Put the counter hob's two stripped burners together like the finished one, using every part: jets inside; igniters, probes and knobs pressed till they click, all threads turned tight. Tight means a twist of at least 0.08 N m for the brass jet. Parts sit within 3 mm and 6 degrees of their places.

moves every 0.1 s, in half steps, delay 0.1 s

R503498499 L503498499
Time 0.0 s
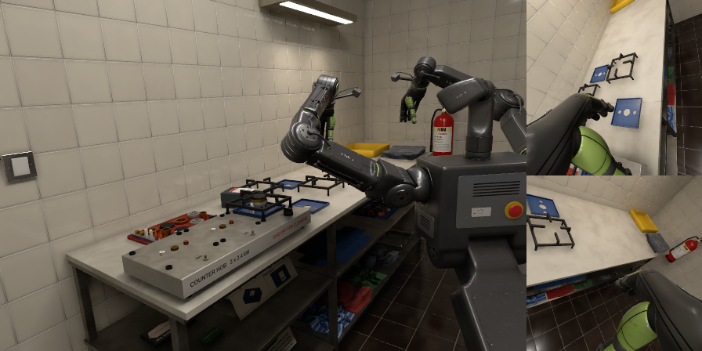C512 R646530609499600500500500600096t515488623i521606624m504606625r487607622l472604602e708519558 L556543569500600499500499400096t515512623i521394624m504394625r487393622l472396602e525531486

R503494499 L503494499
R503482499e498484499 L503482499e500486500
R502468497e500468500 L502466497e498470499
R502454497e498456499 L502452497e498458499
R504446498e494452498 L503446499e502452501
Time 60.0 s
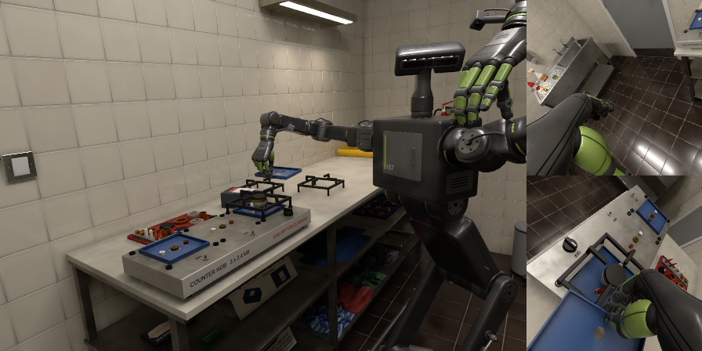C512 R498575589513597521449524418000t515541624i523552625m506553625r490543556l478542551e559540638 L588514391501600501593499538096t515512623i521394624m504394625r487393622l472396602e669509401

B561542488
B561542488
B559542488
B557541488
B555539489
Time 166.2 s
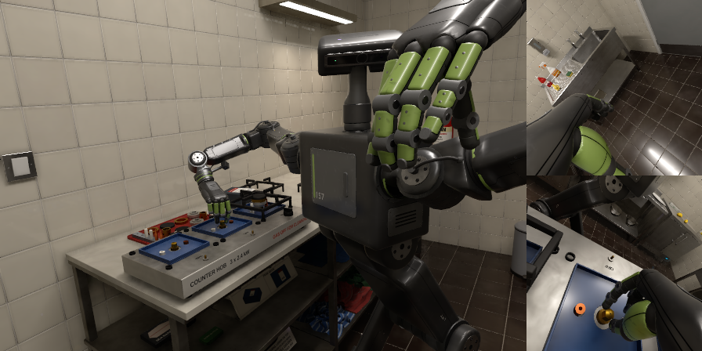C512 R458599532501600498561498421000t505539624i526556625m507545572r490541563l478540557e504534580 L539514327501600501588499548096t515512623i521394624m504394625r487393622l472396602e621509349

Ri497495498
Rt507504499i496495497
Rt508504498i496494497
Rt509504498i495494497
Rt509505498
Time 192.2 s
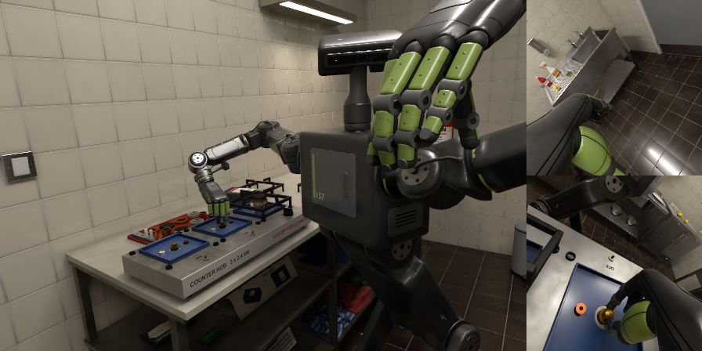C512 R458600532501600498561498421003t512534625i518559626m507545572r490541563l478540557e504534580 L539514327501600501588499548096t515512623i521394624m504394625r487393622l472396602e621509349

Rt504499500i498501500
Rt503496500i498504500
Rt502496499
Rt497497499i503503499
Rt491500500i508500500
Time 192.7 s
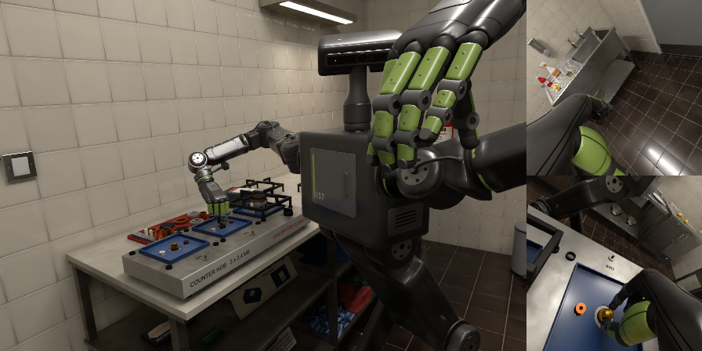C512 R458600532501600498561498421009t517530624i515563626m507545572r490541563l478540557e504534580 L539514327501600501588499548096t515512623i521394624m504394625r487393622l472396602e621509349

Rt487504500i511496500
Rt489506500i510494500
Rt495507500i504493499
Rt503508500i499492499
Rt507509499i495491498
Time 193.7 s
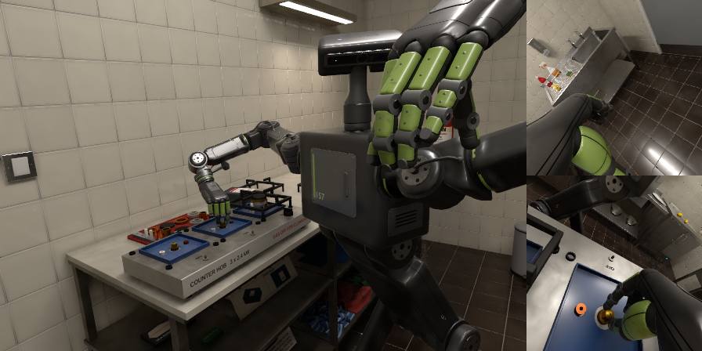C512 R458599532501600498561498421000t506537624i524556626m507545572r490541563l478540557e504534580 L539514327501600501588499548096t515512623i521394624m504394625r487393622l472396602e621509349

Rt509505498i495494497
Rt509506498i496493497
Rt508507498i497492498
Rt507508498
Rt504500500i498500500
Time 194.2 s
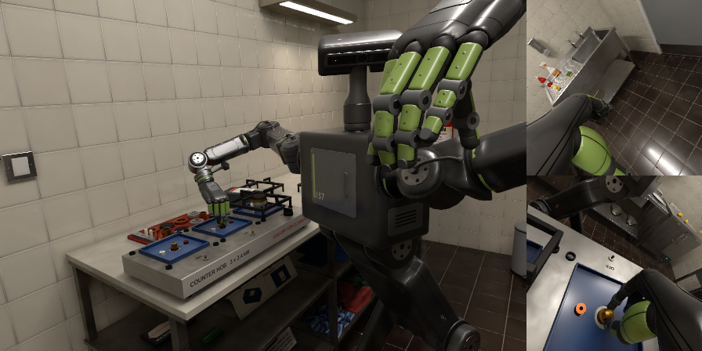C512 R458600532501600498561498421004t513533625i517560626m507545572r490541563l478540557e504534580 L539514327501600501588499548096t515512623i521394624m504394625r487393622l472396602e621509349

Rt503497499i499502499
Rt502496499i499504499
Rt499497499i501503499
Rt493498500i506502500
Rt488502500i510498500
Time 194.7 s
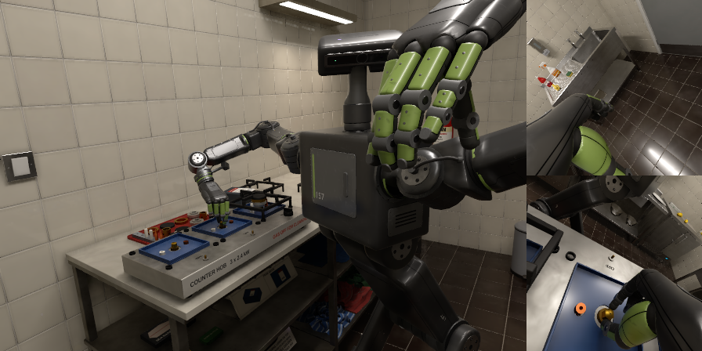C512 R458600532501600498561498421009t516529624i516563625m507545572r490541563l478540557e504534580 L539514327501600501588499548096t515512623i521394624m504394625r487393622l472396602e621509349

Rt487506500i511495500
Rt493507500i507494500
Rt500508500i501493499
Rt506509499i496491498
Rt507509499i495491498
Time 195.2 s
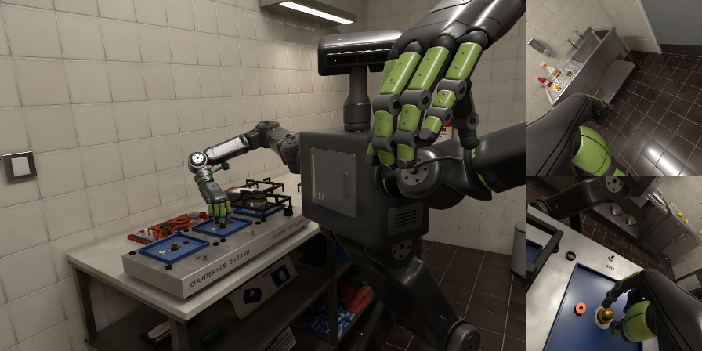C512 R458600532501600498561498421000t504537624i527556625m507545572r490541563l478540557e504534580 L539514327501600501588499548096t515512623i521394624m504394625r487393622l472396602e621509349

Rt507504500i496494499
hold
R498500499t508504499i497495497
Rt508504498i496495497
Rt509505498i495494497
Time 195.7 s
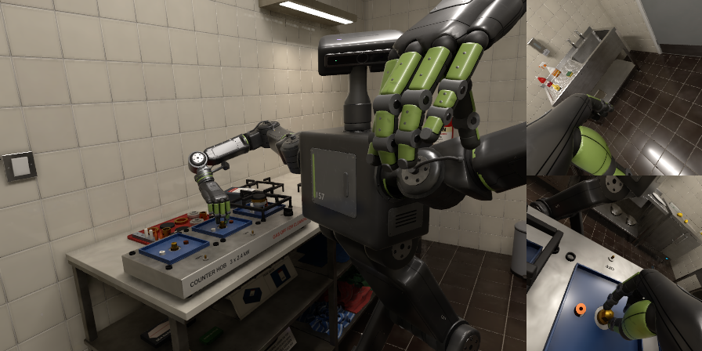C512 R458599532501600498561498421000t507537624i524557625m507545572r490541563l478540557e504534580 L539514327501600501588499548096t515512623i521394624m504394625r487393622l472396602e621509349

Rt509505498i495494497
Rt509506498i496493497
Rt508508498i497492498
hold
Rt504499500i499501500
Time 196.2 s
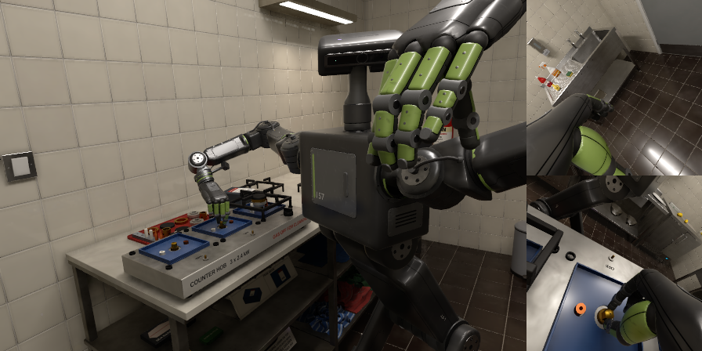C512 R458600532501600498561498421004t514533625i516560626m507545572r490541563l478540557e504534580 L539514327501600501588499548096t515512623i521394624m504394625r487393622l472396602e621509349

Rt503496500i500504500
Rt501496499
Rt495497500i503503500
Rt490501500i509499500
Rt487505500i511496500
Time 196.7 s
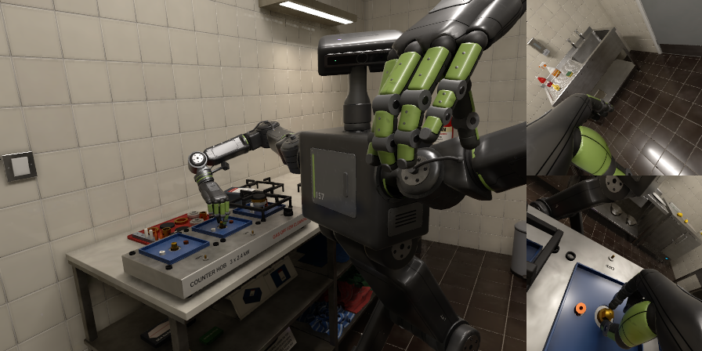C512 R458600532501600498561498421010t514529624i518563626m507545572r490541563l478540557e504534580 L539514327501600501588499548096t515512623i521394624m504394625r487393622l472396602e621509349

Rt491507500i509494500
Rt497507500i503493499
Rt504508499i498492498
Rt507509499i495491498
Rt507505499i495494498
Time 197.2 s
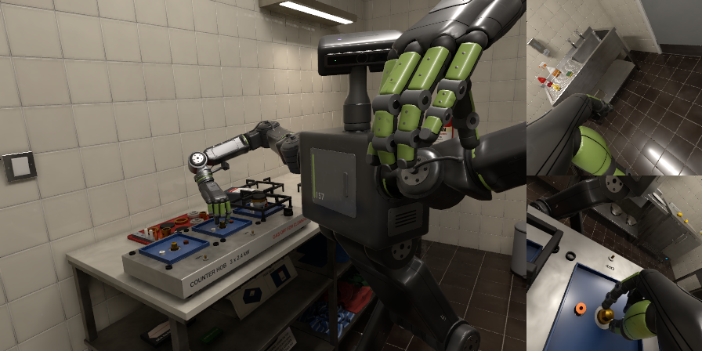C512 R458600532501600498561498421000t505538624i527555625m507545572r490541563l478540557e504534580 L539514327501600501588499548096t515512623i521394624m504394625r487393622l472396602e621509349

hold
Rt507504499
Rt508504499i497495498
Rt509505498i496494497
Rt509505498i495494497
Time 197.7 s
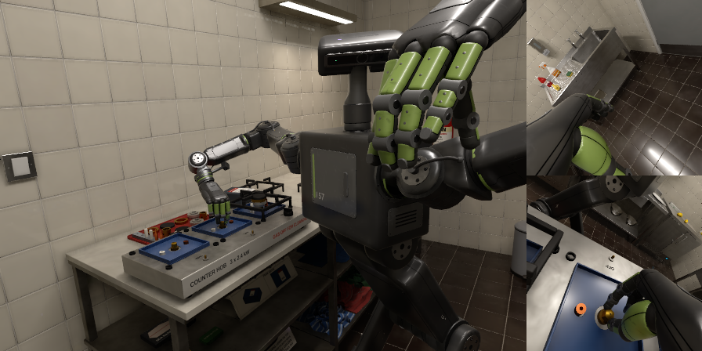C512 R458600532501600498561498421000t508536624i523557626m507545572r490541563l478540557e504534580 L539514327501600501588499548096t515512623i521394624m504394625r487393622l472396602e621509349

Rt509506498i495493497
hold
Rt507508498
Rt504500500i499500500
Rt503497500i499503500
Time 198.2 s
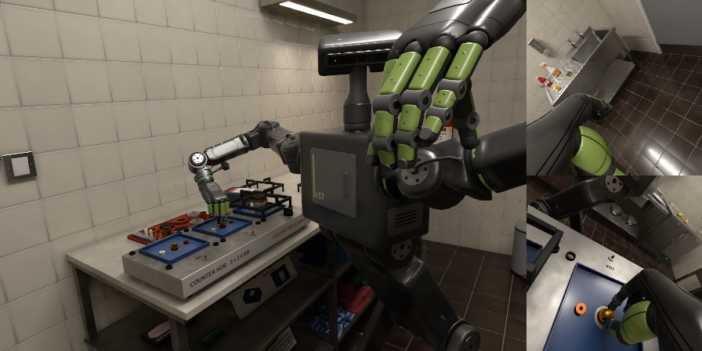C512 R458600532501600498561498421004t514533625i516559625m507545572r490541563l478540557e504534580 L539514327501600501588499548096t515512623i521394624m504394625r487393622l472396602e621509349

Rt502496500i499504500
R500500500t498497499i501503499
Rt492499500i506501500
Rt488503500i511497500
Rt488506500i511495500
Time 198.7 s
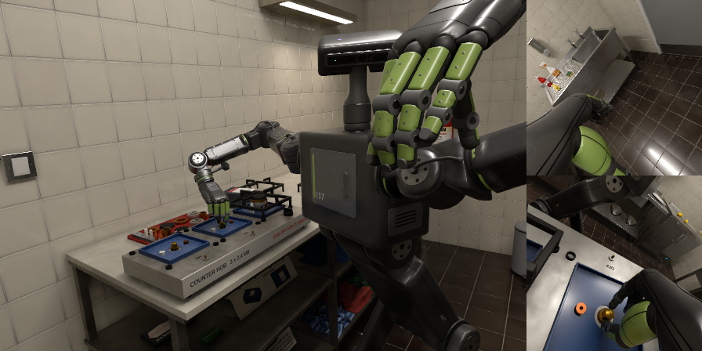C512 R458600532501600498561498421010t511529625i520563625m507545572r490541563l478540557e504534580 L539514327501600501588499548096t515512623i521394624m504394625r487393622l472396602e621509349

Rt494507499i506494499
Rt501508499i499493499
Rt506509499i495491498
Rt507508499i495491498
Rt507504500i497494499
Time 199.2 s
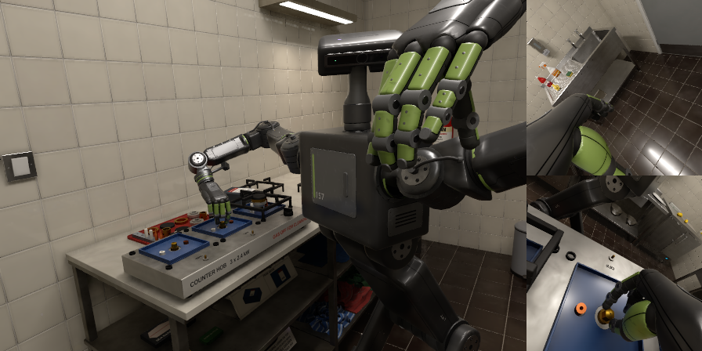C512 R458600532501600498561498421000t505538624i526556625m507545572r490541563l478540557e504534580 L539514327501600501588499548096t515512623i521394624m504394625r487393622l472396602e621509349

Ri497495498
Rt508504499i496495497
Rt508504498
Rt509505498i496494497
Rt509506498i496493498
